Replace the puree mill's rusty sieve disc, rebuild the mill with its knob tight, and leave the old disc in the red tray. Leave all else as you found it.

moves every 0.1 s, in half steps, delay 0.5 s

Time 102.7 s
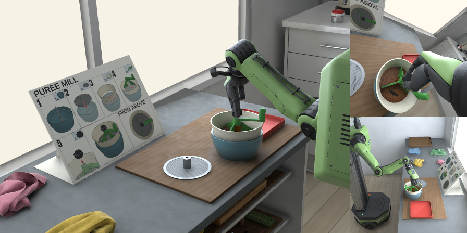C523 R539651614512599492490509599013t516527624i515566625m507544565r490541558e585632547

hold
hold
R499488493t503519494i503481494
R494476480501498503500
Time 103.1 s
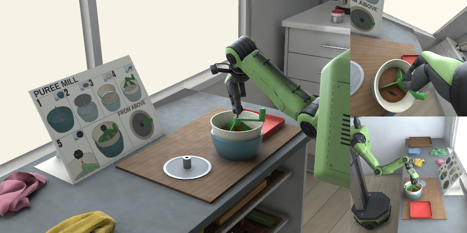C523 R540648614512599492490509599013t514528624i515567625m507545563r490542557e585631548

R485480451502496505500t503518495i503482495
R478494424503492508500i503483495
R473512409504486511500t501517495
R471530405503482512500
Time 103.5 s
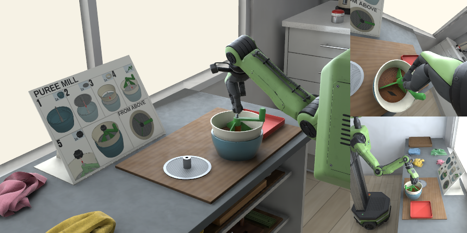C523 R540647614511599492490509599013t514528624i515566625m507545563r490543556e585631548

R471550410501480512500
R474564418500476509500
R478578433501476507500
R481588445501480507500t503516496
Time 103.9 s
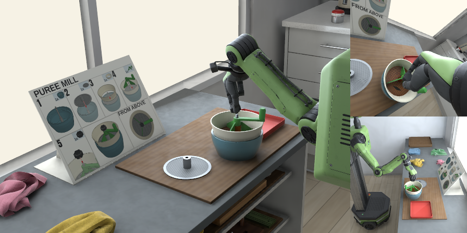C523 R536645602507600495485506599013t515528624i516567625m507545563r490543556e586638542

R486586463499484506500
R492578479500488504500
R494568489499492502500
R498554495
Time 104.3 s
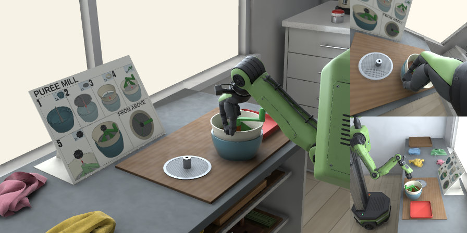C523 R530657583500600498469502595013t515528624i516567625m507545563r490543556e591650526

R499536497500498500500
R499524497500498500500
R500512500
R500504500
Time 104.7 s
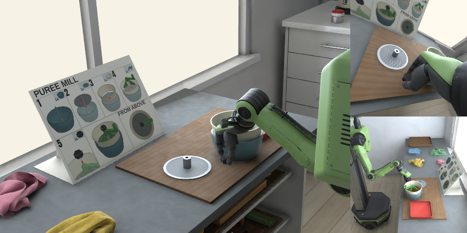C523 R528675576497600498458500591013t516528624i516567625m507545563r490543556e597655516

hold
hold
R500500500t501508498i501492498
Rt501500500i500499500
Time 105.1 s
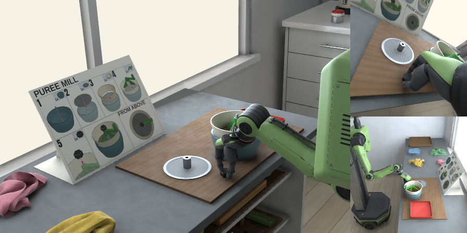C523 R527682576497600497457501590013t516528624i516567625m507545563r490543556e598656514

R500498500t500498500i500501500
R500494500t500497500i500503500
R500482500t500497500i500504500
R499468502502502501500t500494500i500505500m500499503r500499502
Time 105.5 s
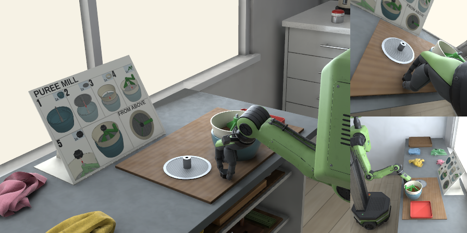C523 R527682576497600497457501590013t516527624i516567625m507545563r490543556e598656514

R499462502t500495500m500500506r500498506
R500466500500504500500i499502500m500498507r500497507
R500480500m499500506r500498506
Rm499500505r500500504
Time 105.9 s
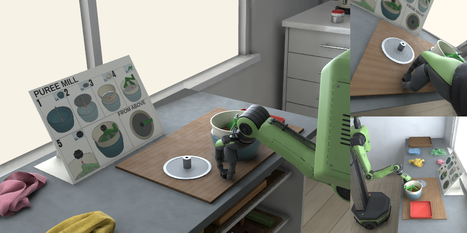C523 R528682576497600497457501590017t516525624i516569625m507545563r490543556e598656515

Rr500500503
Rm500500502
hold
Rt499497501i501505501m500500505
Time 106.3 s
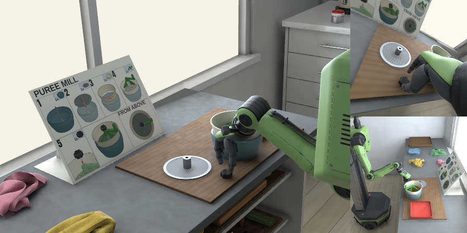C523 R527674576496600498459500591024t516520624i515574625m507543570r490540563e596655517

Rt499487502i501515502m499505523
Rt500477501i504521501m498528544
Rt500474498i506523498m498552544
Rt500481497i506517497m501552527
Ri505510497m502537507
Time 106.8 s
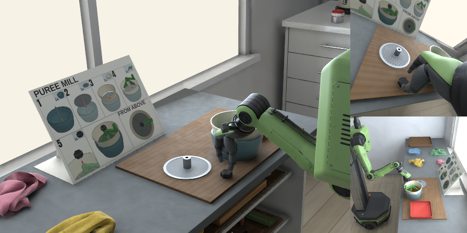C523 R527674576496600498459500591025t515519625i515575626m506543575r490540566e596655517

Rm502517500
hold
R501496498t500503501i500497500m500495500
R500482500500502500500t500512502i500490500m500488500
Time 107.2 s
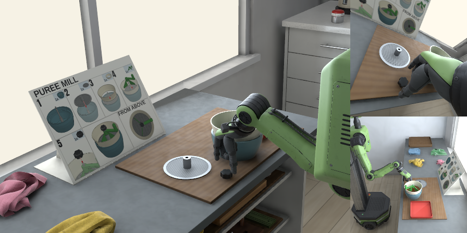C523 R527674576496600498459500591081t515494625i520599626m504580623r490540566e596655517

R503466503500504500500t500516501m500488500
R507442514500510500500m500488500
R513422524501516498500t500509499i501493499m500488500
R519416540501522498500t500512500i500490500m500488500
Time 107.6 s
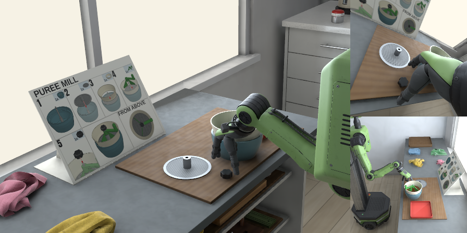C523 R527674576496600498459500591096t515488623i523601626m506604625r490540566e596655517

R528422554501528498500t500514500i500489500m500488500
R536432567499532497500t500512500i500489500m500489500
R541444574500534496500t500508500i500490500m500495500
R544454582502534496500t500502500i500495500m500496500
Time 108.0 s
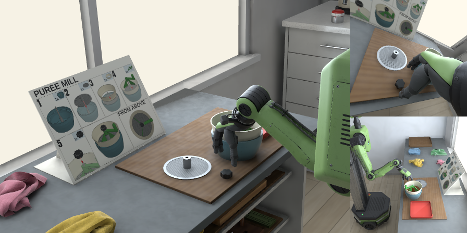C523 R529664578496600498464500593072t515504624i523592626m506590625r490540566e593652523

R547466585501534498500t500502500i500496500
R545482580501530498500t500502499m500496499
R539496568501522498500t500501500m500499500
R528508546501514498500
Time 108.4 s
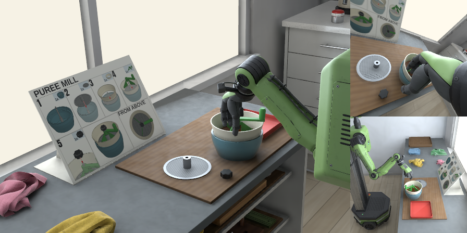C523 R535648590498600499485501599043t515518624i524578626m506575626r490540566e591642538

R516516523
R507512508
R504506502
R500502500502500501500
